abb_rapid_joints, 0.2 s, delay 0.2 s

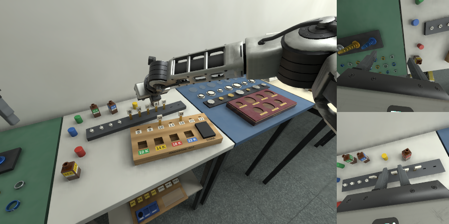R joints 105 7 -115 79 -113 44 66, 602 64 939, 64 28 -72, 41 -91 0, 27. L joints 133 75 -122 95 -79 99 17, 402 439 1002, 0 0 -100, 0 -100 0, 85. Torso joints 356. Base. Camera 126 -3 1240, 78 -3 -63, -4 -100 0
T_ROB_R: MoveAbsJ [104.6,6.6,-114.8,79.1,-112.8,43.6,66.0], vmax, fine, tool0;
T_ROB_R: g_MoveTo 27.3;
T_ROB_L: MoveAbsJ [132.6,75.2,-122.0,94.9,-79.1,98.5,17.5], vmax, fine, tool0;
T_ROB_L: g_MoveTo 85.0;
Set_torso [355.7];
Set_base [0.0,0.0,0.0];

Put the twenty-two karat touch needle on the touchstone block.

T_ROB_R: MoveAbsJ [102.4,4.9,-116.8,76.1,-114.6,40.3,66.4], vmax, fine, tool0;
T_ROB_L: MoveAbsJ [132.7,75.1,-122.0,94.8,-79.0,98.7,17.5], vmax, fine, tool0;
Set_torso [354.7];
Set_base [-0.2,0.0,0.0];
